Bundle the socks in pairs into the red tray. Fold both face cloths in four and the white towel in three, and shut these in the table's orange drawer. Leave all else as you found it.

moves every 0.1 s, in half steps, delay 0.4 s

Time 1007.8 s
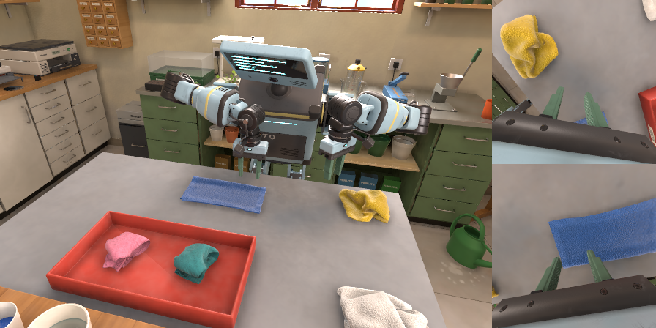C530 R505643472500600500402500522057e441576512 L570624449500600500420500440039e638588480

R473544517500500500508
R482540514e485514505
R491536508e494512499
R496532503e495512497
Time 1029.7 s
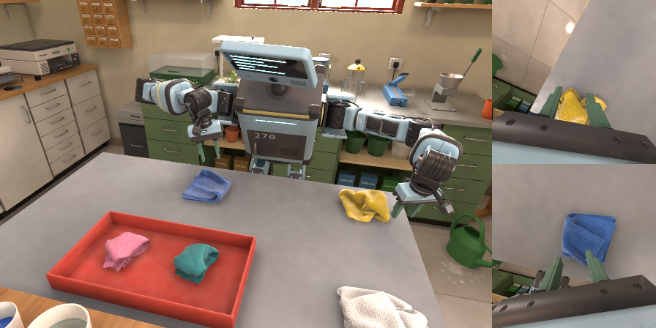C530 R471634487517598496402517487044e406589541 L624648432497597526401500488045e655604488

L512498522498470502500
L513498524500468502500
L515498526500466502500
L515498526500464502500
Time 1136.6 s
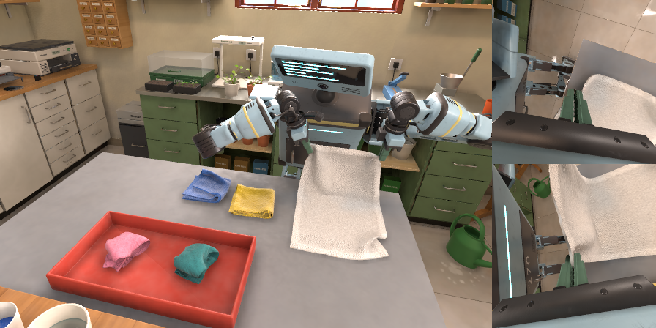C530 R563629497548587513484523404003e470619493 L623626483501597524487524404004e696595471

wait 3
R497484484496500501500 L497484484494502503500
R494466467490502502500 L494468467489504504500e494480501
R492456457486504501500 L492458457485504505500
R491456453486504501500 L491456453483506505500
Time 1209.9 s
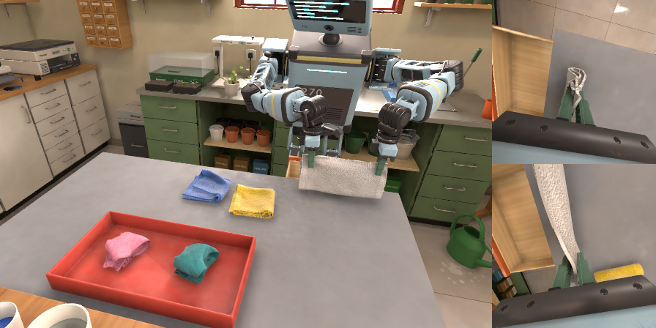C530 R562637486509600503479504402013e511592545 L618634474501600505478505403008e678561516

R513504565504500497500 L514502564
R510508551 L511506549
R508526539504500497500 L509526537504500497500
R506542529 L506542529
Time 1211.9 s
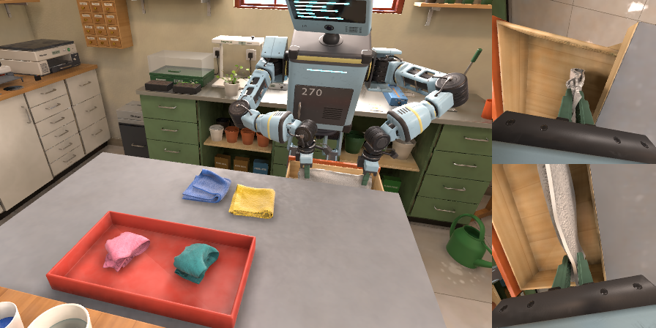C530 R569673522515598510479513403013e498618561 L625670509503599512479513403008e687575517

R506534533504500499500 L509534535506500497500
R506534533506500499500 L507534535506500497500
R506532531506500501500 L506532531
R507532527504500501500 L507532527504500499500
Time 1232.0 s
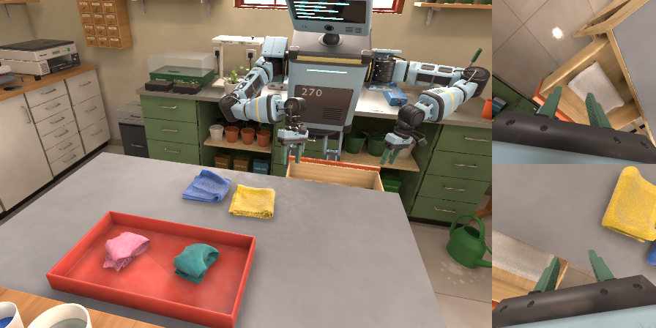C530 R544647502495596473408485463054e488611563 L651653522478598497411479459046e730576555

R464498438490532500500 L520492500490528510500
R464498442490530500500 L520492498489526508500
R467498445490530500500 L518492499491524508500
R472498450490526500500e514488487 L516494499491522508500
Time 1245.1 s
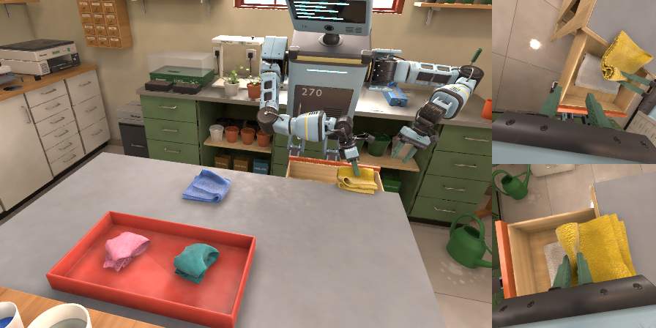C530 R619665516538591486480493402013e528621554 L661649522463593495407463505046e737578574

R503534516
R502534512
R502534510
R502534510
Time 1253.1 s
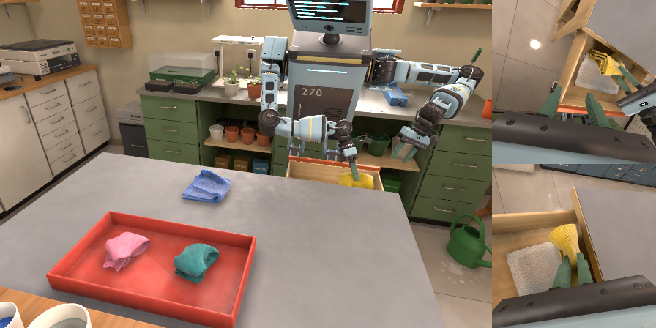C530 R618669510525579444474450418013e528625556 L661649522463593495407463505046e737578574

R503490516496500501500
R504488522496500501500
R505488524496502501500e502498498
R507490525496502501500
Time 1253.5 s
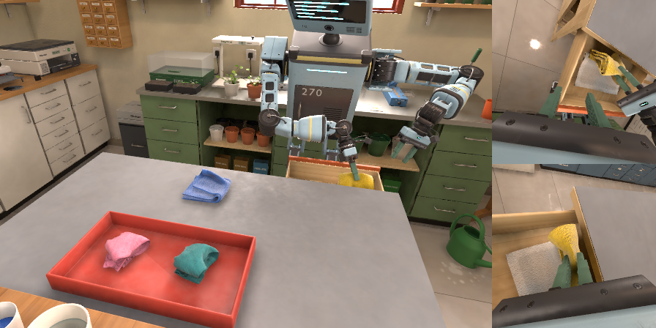C530 R618669510525579444474450418013e528625556 L661649522463593495407463505046e737578574

R507494525
R505502526
R505508526500498500500
R507514527504498499500
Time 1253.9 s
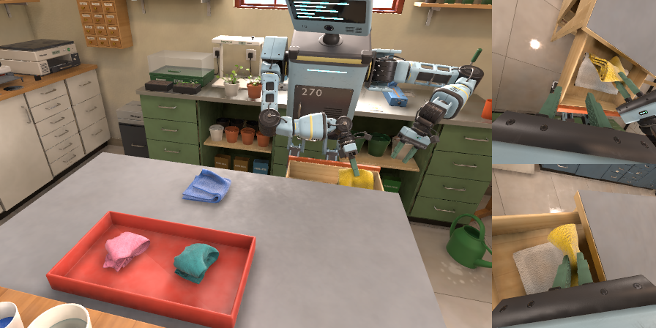C530 R619666515525577442474447419013e529625556 L661649522463593495407463505046e737578574

R507518525506500499500
R507518523504500499500
R504516520504498499500
R503510514
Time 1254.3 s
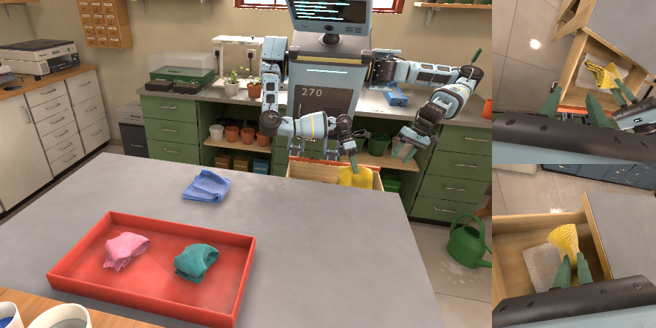C530 R620667520525577442475447419013e529626557 L661649522463593495407463505046e737578574

hold
hold
hold
hold
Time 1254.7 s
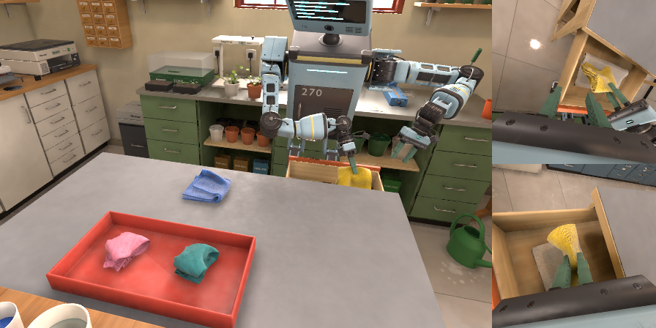C530 R621671525526580445475451417013e530629559 L661649522463593495407463505046e737578574

hold
hold
hold
hold
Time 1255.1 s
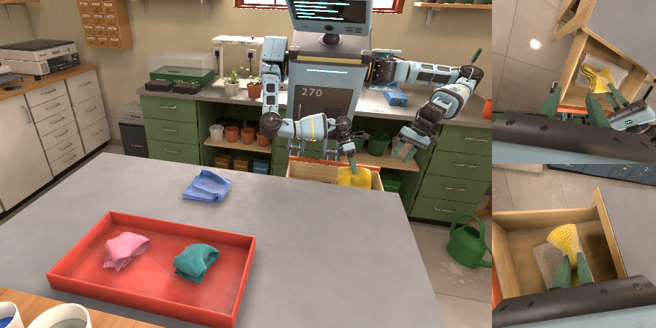C530 R621671525526580445475451417013e530629560 L661649522463593495407463505046e737578574

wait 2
R497480496491504504500
R497460494483506505500
R499452494477506507500
R498456490473506507500
R497466486471506508500e518484488
R496482480471508508500
R493492473467508510500
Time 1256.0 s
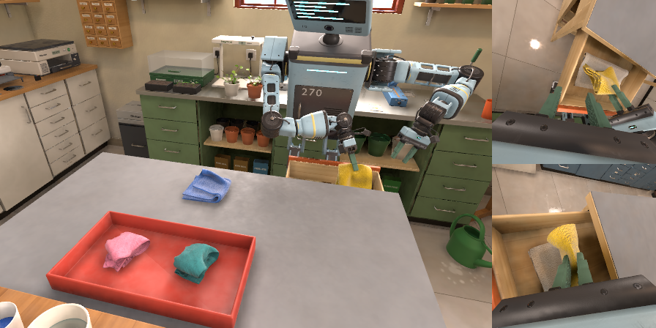C530 R621665525523576439474444421013e531628559 L661649522463593495407463505046e737578574

R491498465467508510500
R491500465475506507500
R494502469484504503500
R495510474
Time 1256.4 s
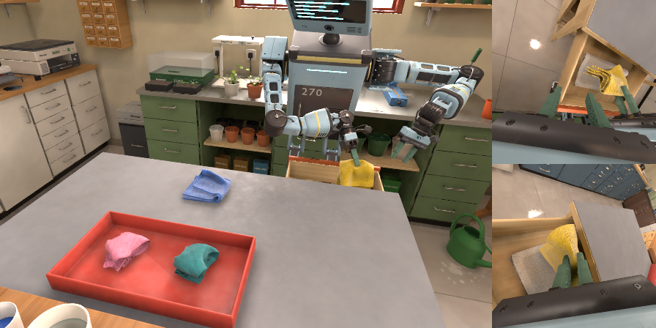C530 R620659521515562423474427436013e535625557 L661649522463593495407463505046e737578574

R495520476496500501500
R494528481
R495528487498500500500e500502500
R498528492
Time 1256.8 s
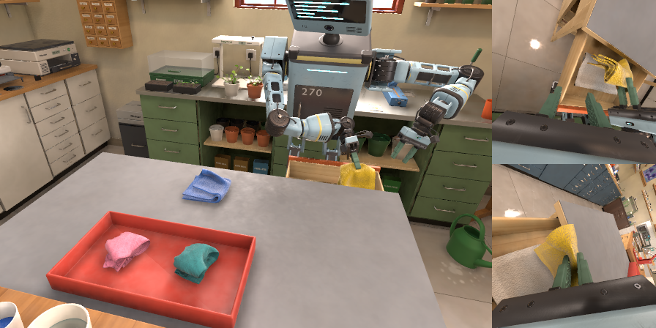C530 R619660514510550414476417450013e537625556 L661649522463593495407463505046e737578574

R502524498
R500524500
R500522500502500500500
R500522502
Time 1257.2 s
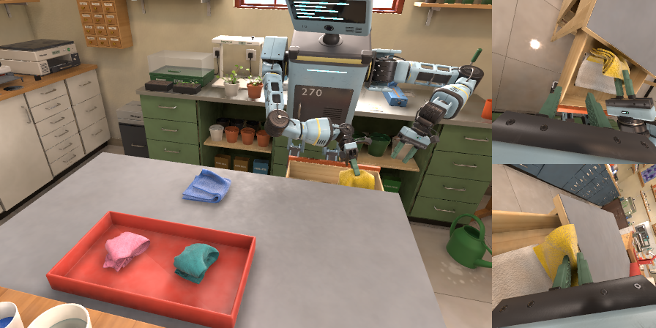C530 R618665510510549413476416451013e536625557 L661649522463593495407463505046e737578574

R500518502502500500500
hold
R500502500
hold
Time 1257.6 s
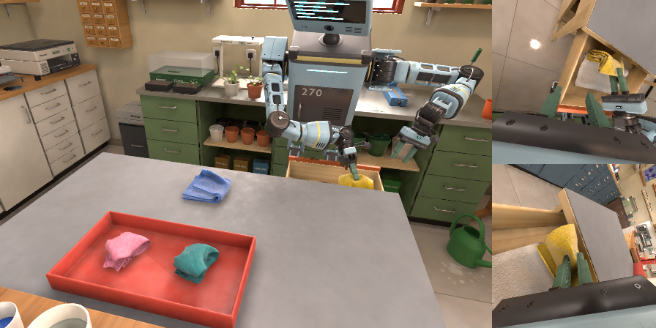C530 R618670510510549414476417450013e537627558 L661649522463593495407463505046e737578574

hold
hold
hold
hold
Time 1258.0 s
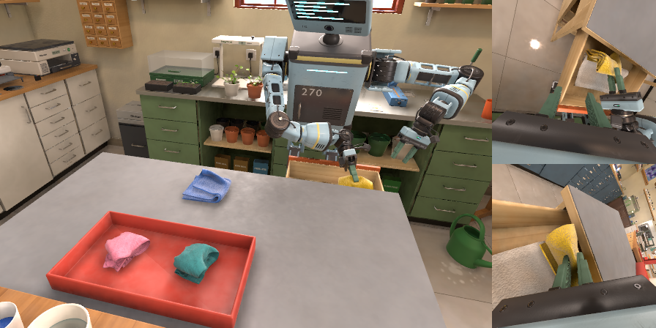C530 R618672511510550414476417449013e537628559 L661649522463593495407463505046e737578574

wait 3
R502506510504498499500
R504510522510498498500
R505514527514498497500
R506516529516496497500
R508518531519496494500e493502503
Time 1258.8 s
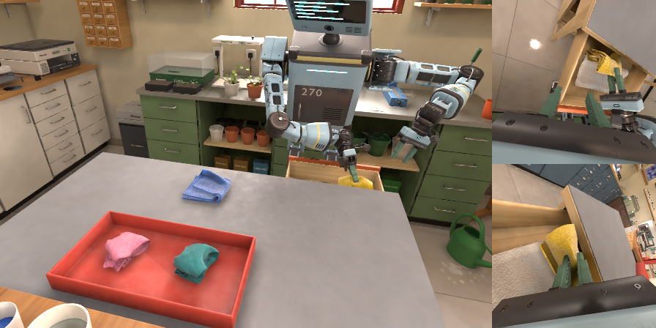C530 R618672511510550414476418449013e537628559 L661649522463593495407463505046e737578574

R508518529521496494500
R505518527523496493500
R505522527527494493500
R507522527529492492500
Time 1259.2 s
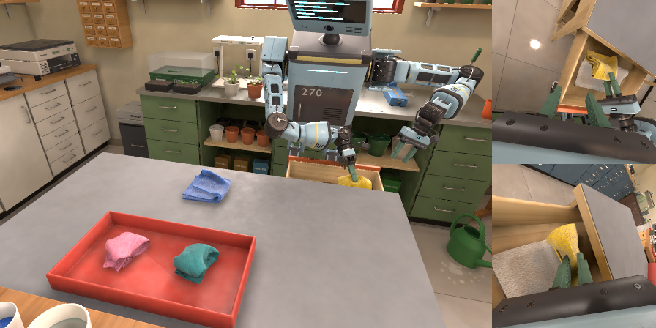C530 R619676517513559420476424440013e536630560 L661649522463593495407463505046e737578574

R507520527531492492500
R505520526531494492500
R505520524531494492500
R505520524531492492500
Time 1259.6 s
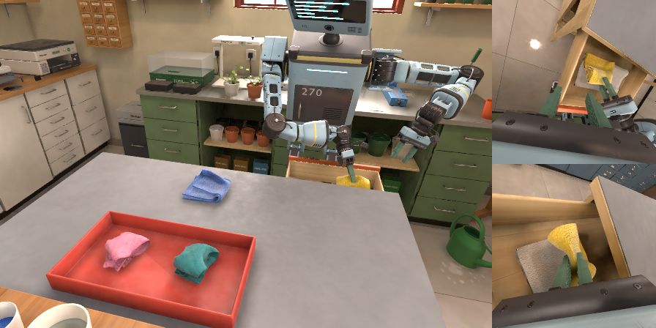C530 R621680523519571433474437426013e534630561 L661649522463593495407463505046e737578574

R504518522533492492500e489494494
R506518521533494492500
R506516519531494492500
R504514520527494493500
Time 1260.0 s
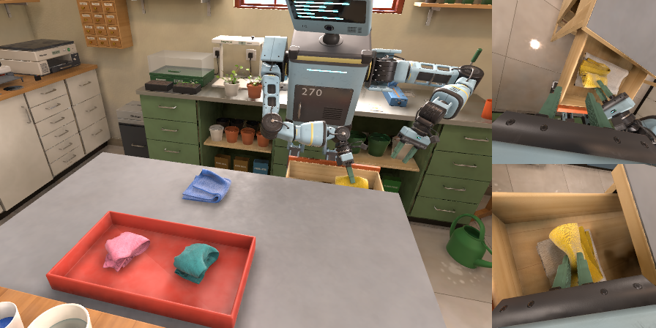C530 R622684528527583451475457413012e531631562 L661649522463593495407463505046e737578574

R503512516523494493500
R502508510513496495500
R500502502506498499500
hold
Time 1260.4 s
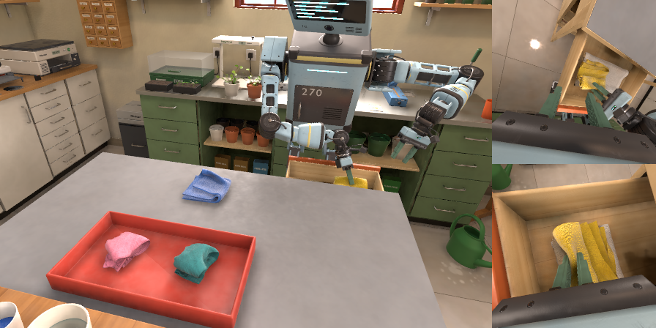C530 R623688533533590473477479405012e529631561 L661649522463593495407463505046e737578574

hold
hold
R499484496504500499500
R496468489509500496500
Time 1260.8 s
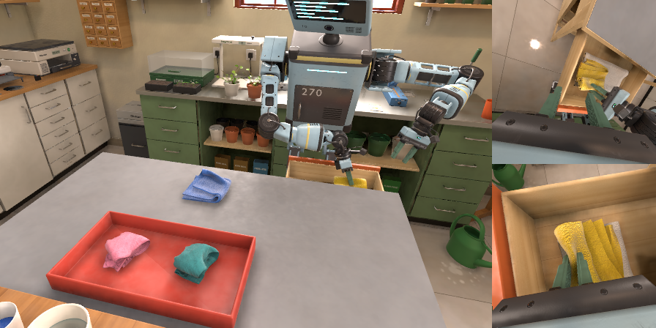C530 R623689534536591481479488403012e528631561 L661649522463593495407463505046e737578574

R495456483511500496500
R495452483511500496500
R495452483511500496500
R493456483509502496500
R491456483506506499500
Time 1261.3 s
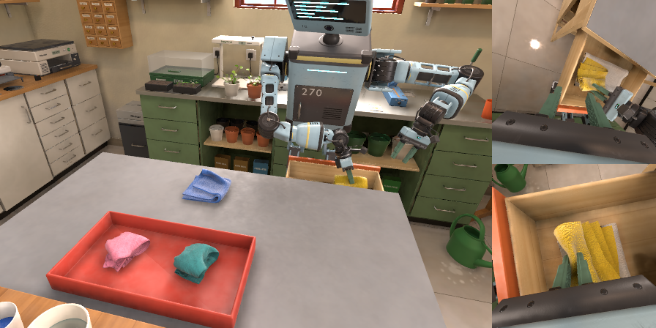C530 R623686533537592484479491403012e528629560 L661649522463593495407463505046e737578574

R489456484504512501500e493478485
R484456483502522500500e489480488
R481458485500530500500
R475460486500534500500
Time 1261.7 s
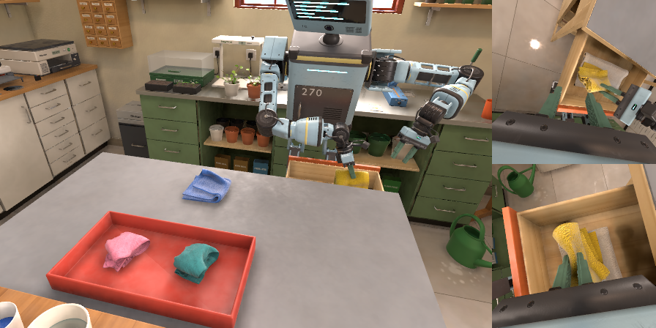C530 R621676529540591490478499402012e526625557 L661649522463593495407463505046e737578574

R473462487500538500500
R473468489498538500500
R474476493498538500500
R473484495500536500500
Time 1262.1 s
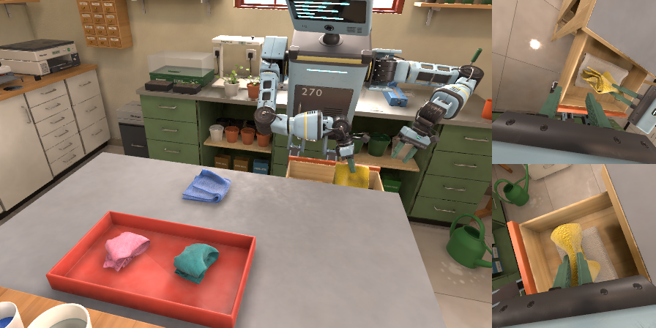C530 R618667526538592486464500407012e524621555 L661649522463593495407463505046e737578574

R473488499502534498500
R476492501500532498500
R476494501500532500500
R474496501500532502500
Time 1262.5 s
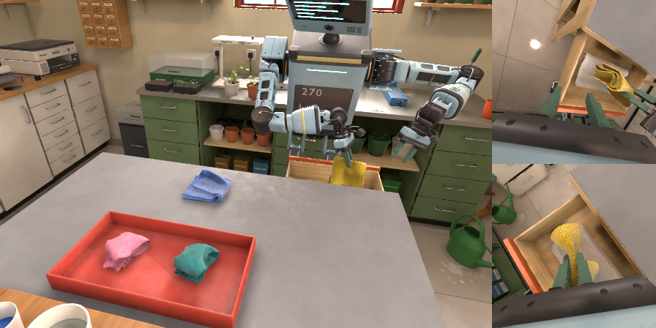C530 R613659523532591476440500420013e521621555 L661649522463593495407463505046e737578574

R472496501500532502500
R470496502500532502500
R470496504500532500500
R470496504500532500500e493506505
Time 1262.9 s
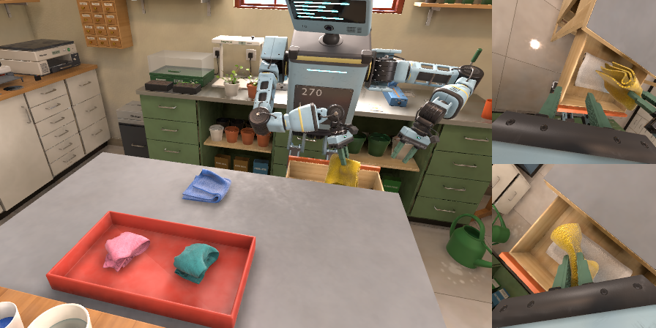C530 R606657523525591468421500439013e519624557 L661649522463593495407463505046e737578574

R468498504500532500500
R469498506500532500500
R469498506500532500500
R467500506500532500500
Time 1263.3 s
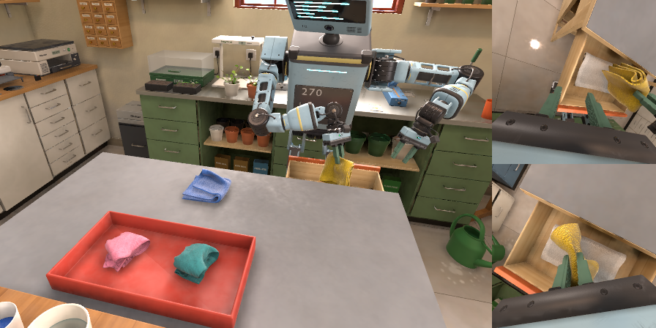C530 R601657524517592464410500456013e518626559 L661649522463593495407463505046e737578574

R463502507500532498500
R461506510499532496500
R459508510501532496500
R461508508502530498500
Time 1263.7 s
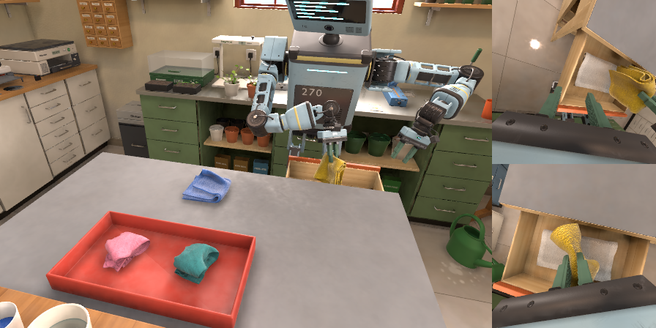C530 R594656525509591461402500478013e517628561 L661649522463593495407463505046e737578574

R469508506500526498500
R480504504500516498500
R494502503500508500500
R500500500
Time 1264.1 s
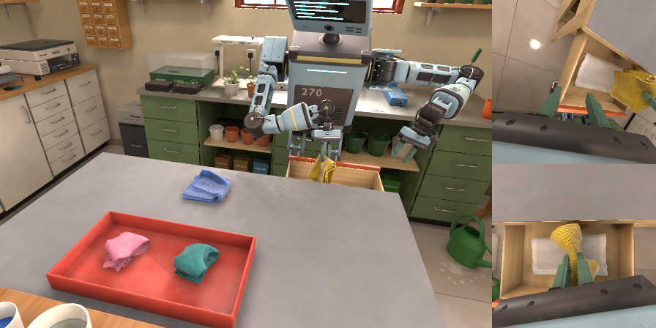C530 R586657527501591459400502502013e514631565 L661649522463593495407463505046e737578574

hold
hold
hold
R498500500e493494497
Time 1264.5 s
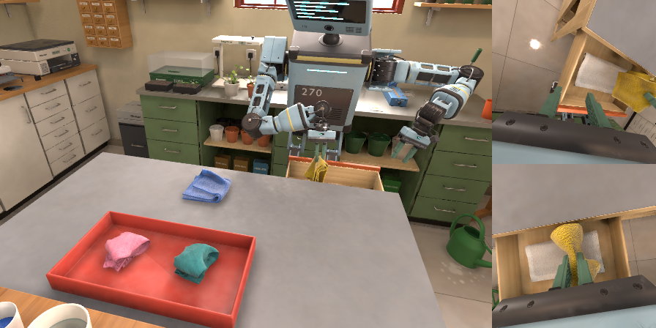C530 R581658528497591460401503515013e513633567 L661649522463593495407463505046e737578574

R494500501 B500502500
R490498502 B500505500
R487500505 B500508500
R483500505 B500510500
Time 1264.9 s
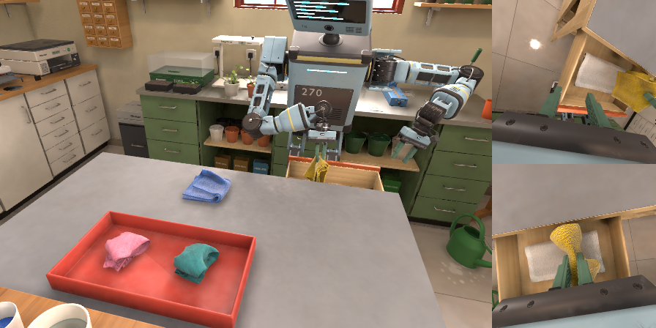C530 R581658528497591460401503515013e513633567 L661649522463593495407463505046e737578574

R479500506 B500511501
R474500505 B500512501
R471500506 B500514500
R471500508 B500515500
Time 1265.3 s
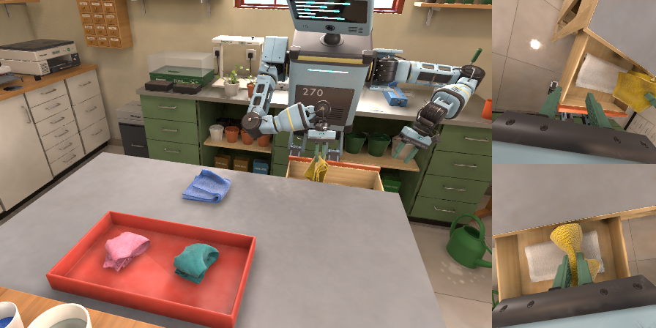C530 R581658528497591459401503515013e512633567 L663649521463593495407463505046e739578573

R471500508 B501516501
R469500508 B501516501
R469500506 B500516500
R469500508 B500515500
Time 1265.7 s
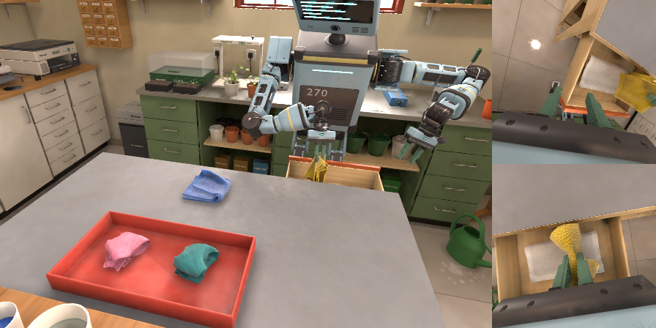C530 R581658528497591460401503514013e512633568 L668649520463593495407463505046e744578572

R471500508e470492512 B500514501
R475500507 B500513501
R476500505 B500512500
R480500504 B500510500
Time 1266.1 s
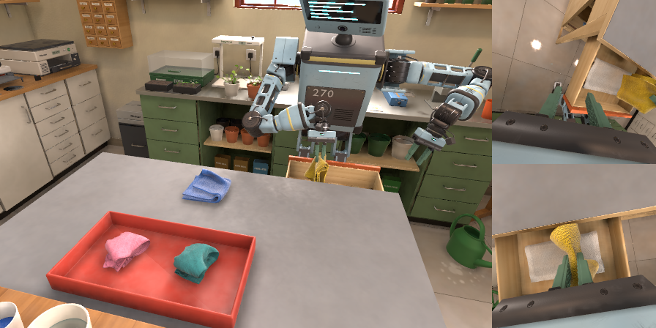C530 R581658528497591460401503514013e513632570 L675649518463593495407463505046e751578571

R482500503 B500508500
R486500503 B500506500
R492500502 B500504500
hold
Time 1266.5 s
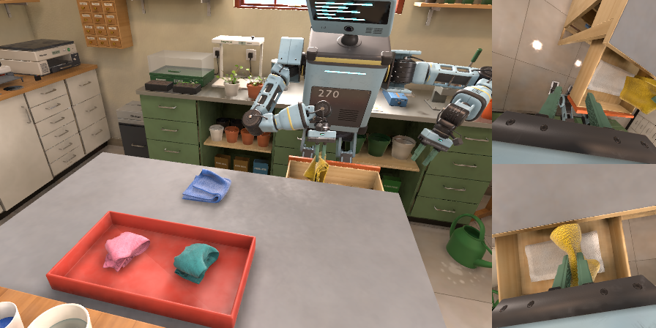C530 R581658528497591460401503514013e513631572 L681649517463593495407463505046e758578569

hold
R498500500
hold
hold
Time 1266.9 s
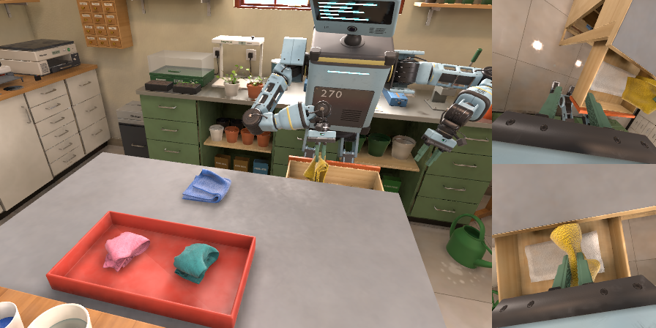C530 R581658528497591460401503514013e513631572 L683649517463593495407463505046e759578569

hold
hold
hold
hold
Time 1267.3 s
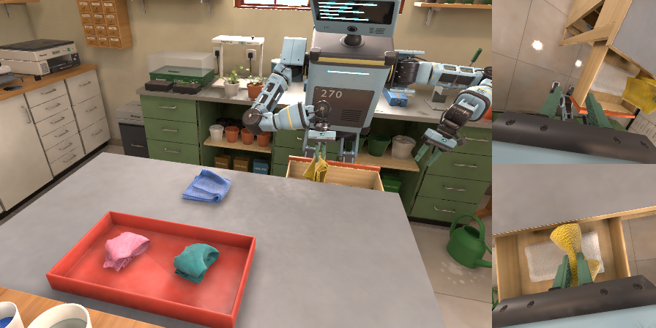C530 R581658528497591460401503514013e513631572 L683649517463593495407463505046e759578569

hold
hold
hold
hold
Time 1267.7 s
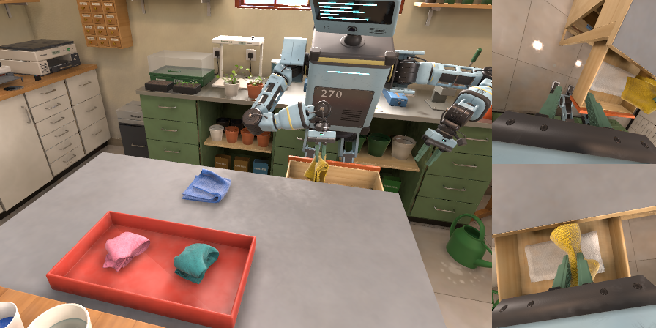C530 R581658528497591460401503514013e513631572 L683649517463593495407463505046e759578569

R510508498499502496500
R522518496499502494500
R527526495499502494500
R529526494499500494500
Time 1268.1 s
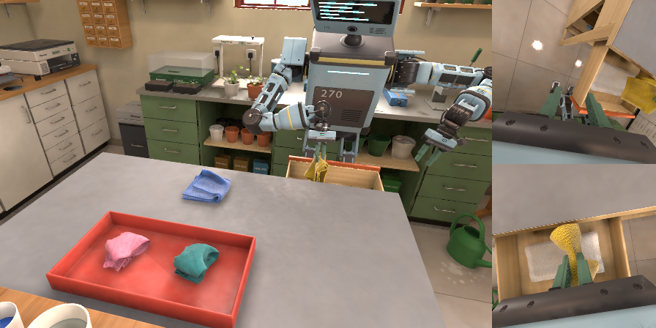C530 R581658528497591460401503514013e513631572 L683649517463593495407463505046e759578569

R529526494499500494500
R531526494
R533528494499500496500
R535528493
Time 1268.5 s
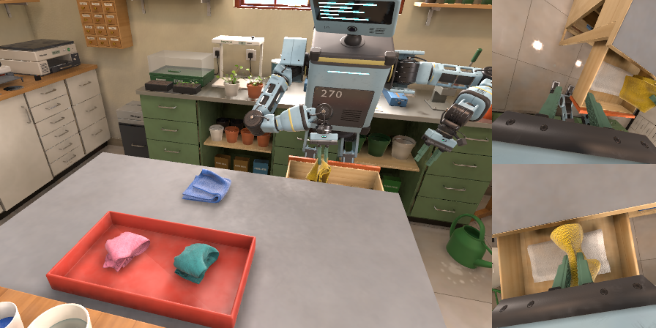C530 R585661527499591459401506515013e515633573 L683649517463593495407463505046e759578569

R535528493
R537528493
R537528493e529508492
R537528493500500498500e529508492
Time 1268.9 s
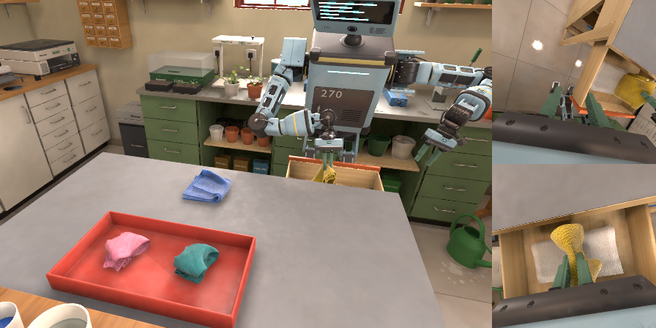C530 R592667526502591459401509515013e520636573 L683649517463593495407463505046e759578569

R537526493e531510494
R537528493e534510496
R539526492e535508493
R539526492500502500500
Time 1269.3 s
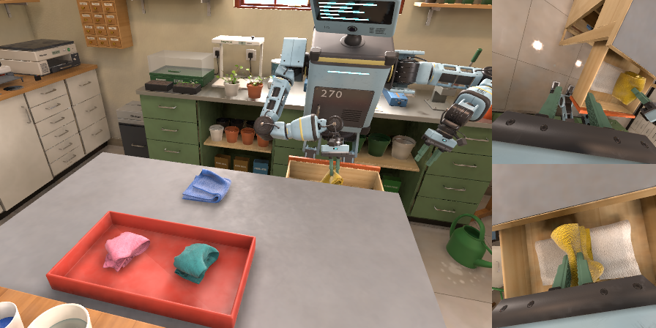C530 R600674524502591459401509514013e527638572 L683649517463593495407463505046e759578569

R539524492500502502500
R540522494501502504500
R540522494501502504500
R537522493501500504500
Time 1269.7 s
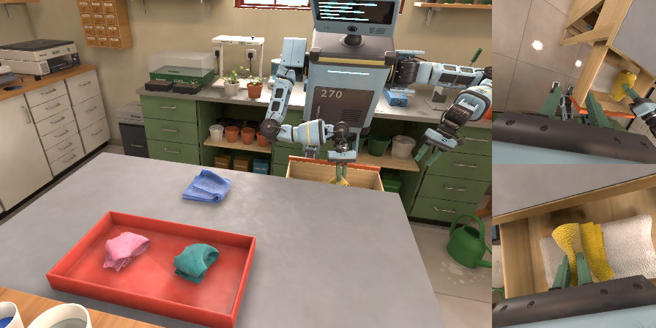C530 R608679523503591458401510514013e534640570 L683649517463593495407463505046e759578569

R535520493501500504500
R534518496501502504500
R534514496501502504500
R533514494501502506500
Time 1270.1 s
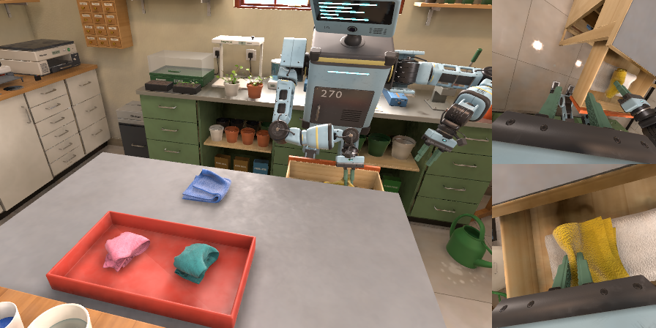C530 R616685521500591459401507516013e544642569 L683649517463593495407463505046e759578569

R531512494501502506500e540490488
R529512494501502506500
R529510494501502506500
R527512495501502506500
